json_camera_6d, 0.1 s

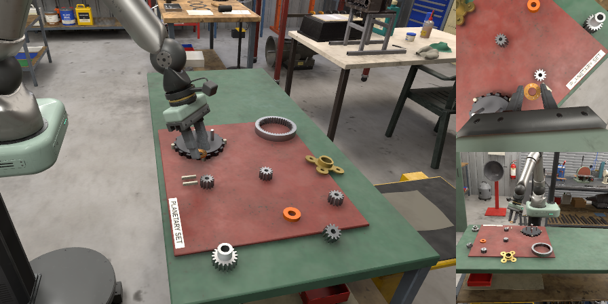R -66 -6 814, 28 89 37, -46 46 -76, 35. Camera 525, 4 -84 -54
{"arm": {"position": [-0.066, -0.006, 0.814], "rotation": [0.842, -0.036, -0.538, -0.464, 0.462, -0.756], "gripper": 0.035}}

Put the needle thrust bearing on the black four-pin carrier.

{"arm": {"position": [-0.069, -0.043, 0.855], "rotation": [0.842, -0.034, -0.538, -0.464, 0.462, -0.756], "gripper": 0.025}}
